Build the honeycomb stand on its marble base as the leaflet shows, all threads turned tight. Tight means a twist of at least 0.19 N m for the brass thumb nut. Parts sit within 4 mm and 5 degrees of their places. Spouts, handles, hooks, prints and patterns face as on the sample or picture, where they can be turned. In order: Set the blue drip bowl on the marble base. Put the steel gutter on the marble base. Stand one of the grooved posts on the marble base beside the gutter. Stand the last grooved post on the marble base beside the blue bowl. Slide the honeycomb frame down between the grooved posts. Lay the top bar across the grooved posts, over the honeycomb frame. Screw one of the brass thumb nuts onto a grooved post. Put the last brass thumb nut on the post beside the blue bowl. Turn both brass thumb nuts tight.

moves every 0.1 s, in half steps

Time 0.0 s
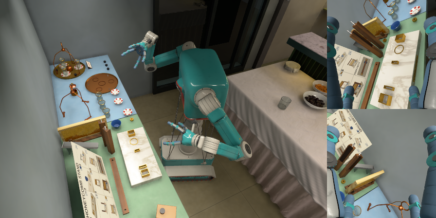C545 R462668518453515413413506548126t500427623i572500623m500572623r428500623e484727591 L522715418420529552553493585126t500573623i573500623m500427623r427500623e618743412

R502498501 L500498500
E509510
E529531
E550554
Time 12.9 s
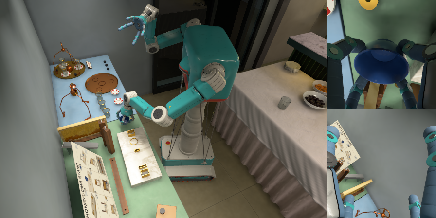C545 R462628518453515413413507548126t500427623i572500623m500572623r428500623e487687592 L444770486474597500595526481061t500537623i537500623m500463623r463500623e508703436

L507490490
L512482477500502500500
L521474461500506500500
L528468449500510500500e522496437
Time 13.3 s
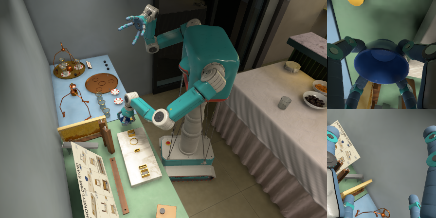C545 R462628518453515413413507548126t500427623i572500623m500572623r428500623e487687592 L447766480474597501594526478061t500537623i537500623m500463623r463500623e509702430

L535466432498510499500
L541468421500512497500
L544472416500514497500
L546476414501514498500
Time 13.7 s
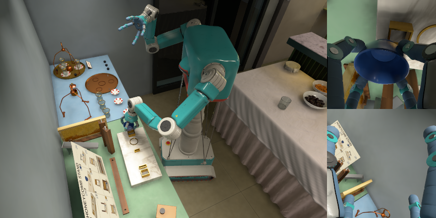C545 R462628518453515413413507548126t500427623i572500623m500572623r428500623e487687592 L455760463475597503592525469061t500537623i537500623m500463623r463500623e517699412

L546486414500512500500e554480423
L542498419498512499500e555484436
L531520441498510499500
L518538466
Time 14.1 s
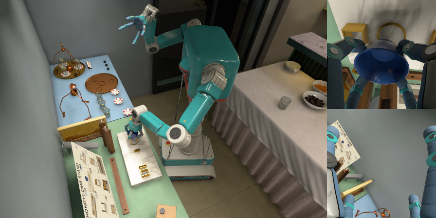C545 R462628518453515413413506548126t500427623i572500623m500572623r428500623e487687592 L463762448475597504589524462061t500537623i537500623m500463623r463500623e527695398

L509542487
L502530497
L502514501
hold
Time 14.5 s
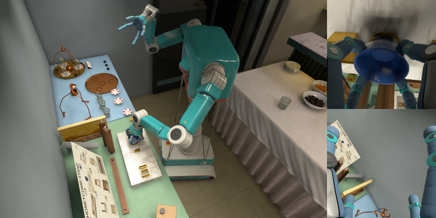C545 R462628518453515413413506548126t500427623i572500623m500572623r428500623e487687592 L463768447475597504589524462061t500537623i537500623m500463623r463500623e529698399

hold
hold
L501498498501500498500
L501500498501500496500i482501496m501517496r517501496
L500502500i482501496m501517496r517501496
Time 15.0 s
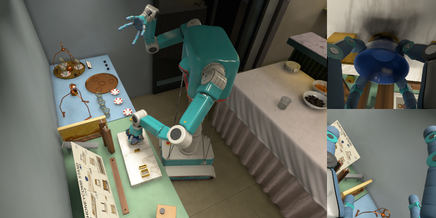C545 R462628518453515413413506548126t500427623i572500623m500572623r428500623e487687592 L463768447477597504590523462061t500537623i537500623m500463623r463500623e529698399

L500502500501500498500i482501496m501517496r517501496
L500502500i483501495m501517496r517501496
L501504498i483501495m501517496r517501496
L502508501i483501495m501517496r517501496
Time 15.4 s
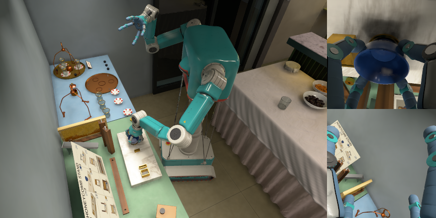C545 R462628518453515413413506548126t500427623i572500623m500572623r428500623e487687592 L463770447478597505590523463061t500537623i537500623m500463623r463500623e528698400

L502508501i483502496m501517496r517502496
L502504501i483502496m501517496r517502496
Li483502496m501517496r517502496
Li483502495m501517496r517502495
Li483502495m501517496r517502495
Lt500491498i487501497m501513497r513501497
Lt500497499i495500499m500504499r504500499
Lt500501500i501500500m500499500r499500500
Lt500502500i502500500m500498500r498500500
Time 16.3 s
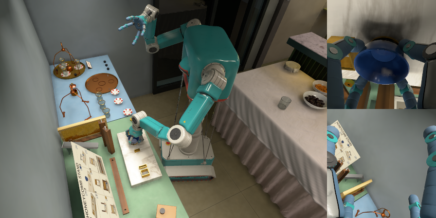C545 R462628518453515413413506548126t500427623i572500623m500572623r428500623e487687592 L463771447477597505590523463064t500539623i539500623m500461623r462500623e528699400

Lt500503500i503500500m500497500r497500500
Lt500504500i504500500m500496500r496500500
Lt500508500i509500500m500491500r491500500
Lm500493500
hold
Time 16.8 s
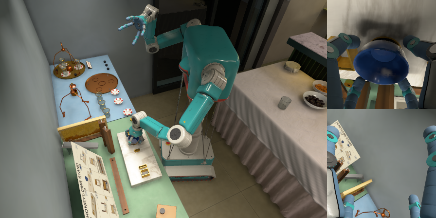C545 R462628518453515413413506548126t500427623i572500623m500572623r428500623e487687592 L463771447478597505590523463078t500546623i546500623m500454623r455500623e528699400

Li502500500
Lm500499500
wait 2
R502506514504500498500t500508500i492500500m500492500r508500500 L503484500
R500516530510500497500t500512500i488500500m500488500r512500500 L501466498
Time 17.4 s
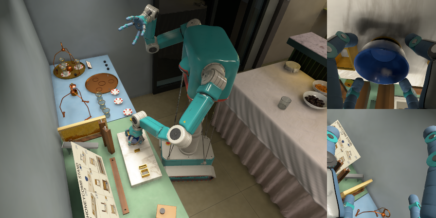C545 R462629519453517413413507548126t500429623i571500624m500571624r429500624e487687593 L463770447478597505590523463081t500548623i548500623m500453623r453500623e528698400

R500528550515498493500t500511500i489500500m500489500r511500500 L503442492500494503500
R500538567522498491500t500509499i490500499m500490499r510500499 L505428486502488504500
R501546583525498489500t500506500i490500500m500490500r510500500 L510420473505478506500e524470463
R501550590529498487500t500505500i490500500m500490500r510500500 L511418461508470509500e535470459
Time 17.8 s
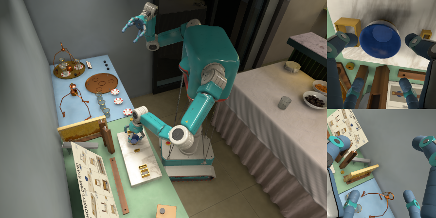C545 R462638532456532416412505548100t500443623i556500623m500556623r444500623e489688604 L464756444474596505592526471081t500548623i548500623m500453623r453500623e531692394

R501554593529498487500t500505500i495500500m500495500r505500500 L514420458510466510500
R499556593529498487500t500506500i496500500m500496500r504500500e526496586 L514420458507466510500
R499556593529498487500t500500501i493500500m500493500r507500500e534486599 L514420458506466512500
R500554594529498487500t500514500i473500496m500473496r527500496e542476605 L511420458506466512500
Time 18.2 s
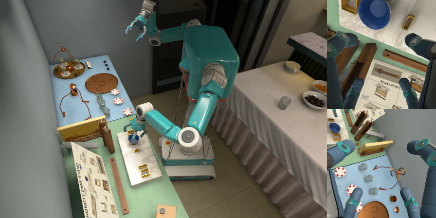C545 R461651552461553425412503547088t500448624i549500623m500549623r451500623e494687622 L467739435465594503594535497081t500548623i548500623m500453623r453500623e539684385

R501554593529498487500t500503500i499500500m500499500r501500500e549470606 L512422457506464512500
R500554592531498488500i506500500m500506500r494500500e551470592 L514420458503464512500
R500554592531496488500e552470581 L514422458503466512500
R499556593529496487500e556470573 L512420457503466512500
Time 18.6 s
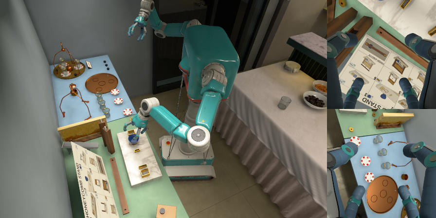C545 R461663573468572438411500546082t500452624i546500623m500546623r454500623e505681643 L469722426457590496588543522081t500548623i548500623m500453623r453500623e546675379

R499556593529498487500e556466566 L514420458503466512500
R500554592531498488500e553464556 L514420458502466514500
R500556592531498488500e550460550 L511422458502466514500
R500556592531498488500e546462542 L510424460501468513500
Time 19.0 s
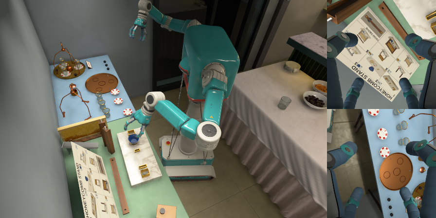C545 R461676593477586455410498544085t500451624i549500623m500549623r451500623e517673655 L472705417450586486575550544081t500548623i548500623m500453623r453500623e552663376

R499556593531498488500e541472532 L510430463499470512500
R499556593531498488500e534478525 L510440470500474510500
R499556593531498488500e532466524 L508456479500482507500
R500556592530498490500e530470520 L506470485499488504500
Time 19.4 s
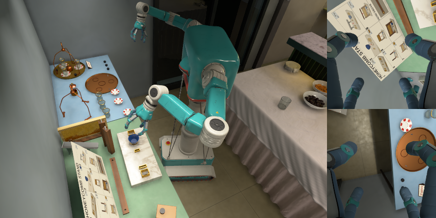C545 R460689613485596476409497542085t500451624i549500623m500549623r451500623e525667662 L473693410447582477561555556081t500548623i548500623m500453623r453500623e556655375

R500556592532498491500e521480513
R499556589530498490500 L501494498
R500550582527498490500
R499542569524498491500
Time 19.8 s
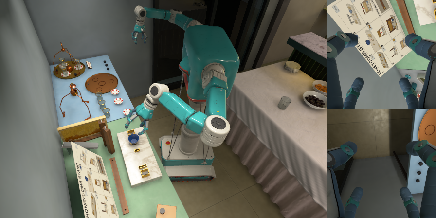C545 R460702633493600497408495540085t500451624i549500623m500549623r451500623e528664664 L474691409447581475559556558081t500548623i548500623m500453623r453500623e556654375

R499530552519500494500
R500518534512500497500
R501508516
R501502506
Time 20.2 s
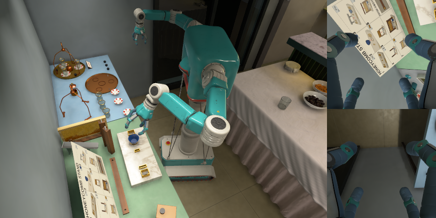C545 R460707641496600507408494539085t500451624i549500623m500549623r451500623e529664664 L474691409447581475559556558081t500548623i548500623m500453623r453500623e556654375

hold
hold
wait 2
R501496498
R502494497
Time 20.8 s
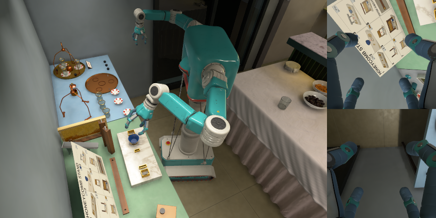C545 R460707641496600507408494539085t500451624i549500623m500549623r451500623e529664664 L474691409447581475559556558081t500548623i548500623m500453623r453500623e556654375

hold
R502496501
hold
hold
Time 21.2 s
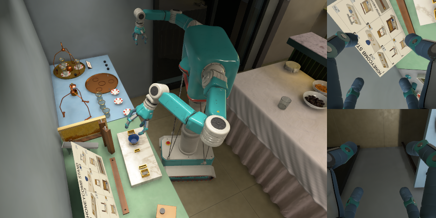C545 R460706641496600507408494539085t500451624i549500623m500549623r451500623e529664664 L474691409447581475559556558081t500548623i548500623m500453623r453500623e556654375

B500500502
B501500507
B502500516
B503500525
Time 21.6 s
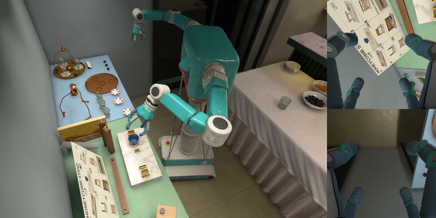C545 R456707639496600506407494536085t500451624i549500623m500549623r451500623e526664663 L476691407448581474558556559081t500548623i548500623m500453623r453500623e558654374

R501496498 L504498498 B504501533
R500498497 B505502540
L500498497 B507503546
B508504552
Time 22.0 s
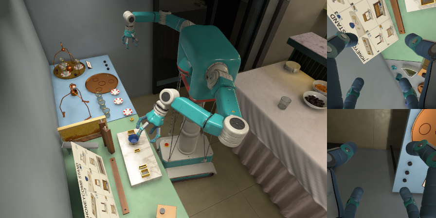C545 R440707623495600506403494524085t500451624i549500623m500549623r451500623e508664658 L489691396452581467550556566081t500548623i548500623m500453623r453500623e573654374

L501498499500498500500 B508505557
B508507560
R500496497 B510508564
B510510565
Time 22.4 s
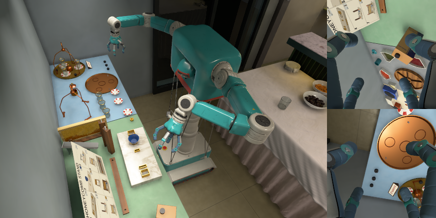C545 R418706595494600505400494504085t500451624i549500623m500549623r451500623e478664643 L513691382460581458535556575081t500548623i548500623m500453623r453500623e598653378

B510511567
B510513569
B511516571
R499498498 B511518569
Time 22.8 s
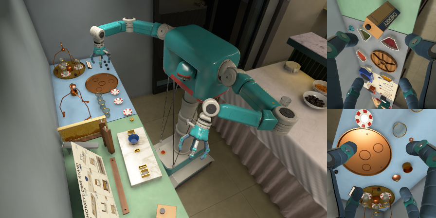C545 R399706555493600503402494479085t500451624i549500623m500549623r451500623e446665617 L543691373471581449515556581081t500548623i548500623m500453623r453500623e626653390

B511520567
B512522563
B513525561
B514527560
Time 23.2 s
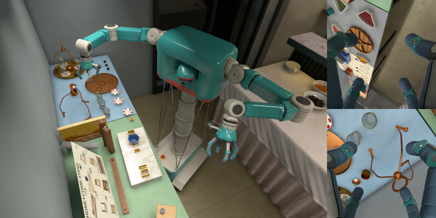C545 R390706514493600502410494457085t500451624i549500623m500549623r451500623e420665585 L574691371484581444495556583081t500548623i548500623m500453623r453500623e651653408

B515528560
B515530556
B514532551
R502498500 B513533546
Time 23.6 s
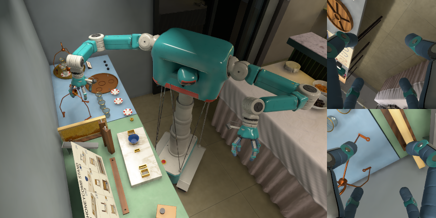C545 R390706475493600500422494438085t500451624i549500623m500549623r451500623e405665550 L601691375497581442477556580081t500548623i548500623m500453623r453500623e669653429

B512535539
R500498502 B511536532
B510538526
L500498500 B508539519
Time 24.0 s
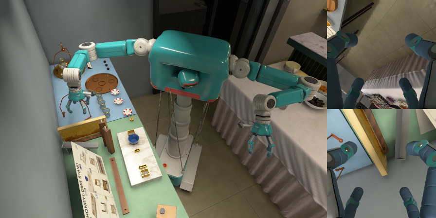C545 R395706447493600499432494427085t500451624i549500623m500549623r451500623e398664522 L618691381505581442466556575081t500548623i548500623m500453623r453500623e678653445

B506540512
R499498502 B505541503
L499496502 B503542498
R501496504 B501542490
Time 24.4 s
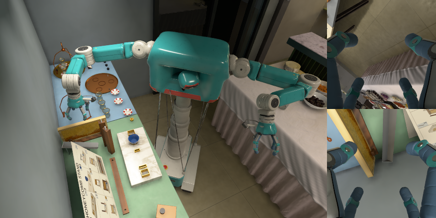C545 R397707440493600499434494425085t500451624i549500623m500549623r451500623e396664511 L622691381507581442463556574081t500548623i548500623m500453623r452500623e680654450

hold
hold
hold
hold
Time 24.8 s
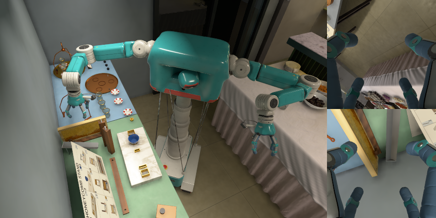C545 R396706442493600499434494425085t500451624i549500623m500549623r451500623e396664514 L621691381507581442464556575081t500548623i548500623m500453623r452500623e679654448

hold
hold
B500500500
E491502
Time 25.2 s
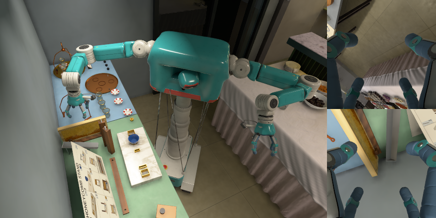C545 R396706442493600499434494426085t500451624i549500623m500549623r451500623e396664514 L620691380507581442464556575081t500548623i548500623m500453623r452500623e679654447

E468504
E437507
E404510
R500498500 L502498502 E376514
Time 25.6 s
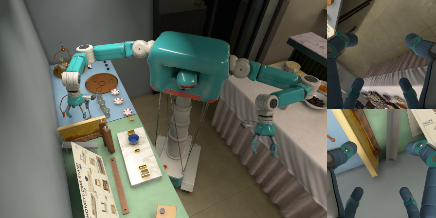C545 R396706442493600499434494426085t500451624i549500623m500549623r451500623e396664515 L620691380507581442464556575081t500548623i548500623m500453623r452500623e679654447

R500498498 E357516
E348517
E351516
E363515
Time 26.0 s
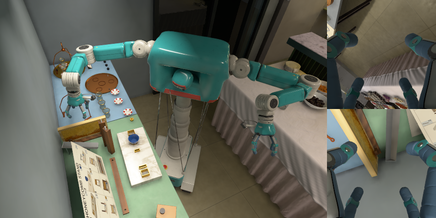C545 R396706442493600499434494425085t500451624i549500623m500549623r451500623e396664514 L621691381507581442464556575081t500548623i548500623m500453623r452500623e679653448

E387512
R501498504 L500498500 E419509
hold
hold
